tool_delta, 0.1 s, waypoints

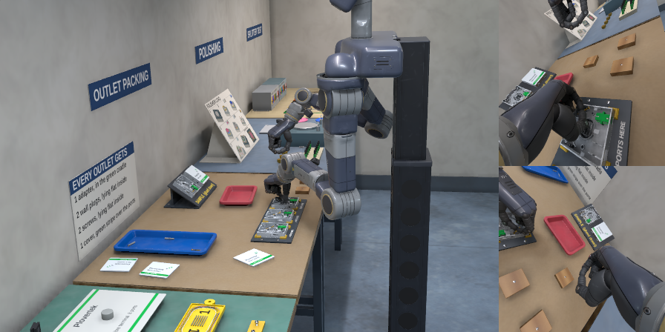R 89 630 2309, 0 100 0, -95 0 -31, 0, tips 17 39 106, 19 51 108, 6 43 69, -10 41 61, -21 40 55. L 79 739 2100, -2 98 22, 44 20 -87, 0, tips 18 -37 106, 20 -51 108, 7 -44 68, -10 -42 60, -21 -40 54. Base. Camera 756, -1 28 96, 100 4 0

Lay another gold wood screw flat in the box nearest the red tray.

R500500500500500499501t500503498i500499499m500500500r500500500l500500500 L500501502500500500501t500497499i500503498m500500500r500500500l500500500 B499500500
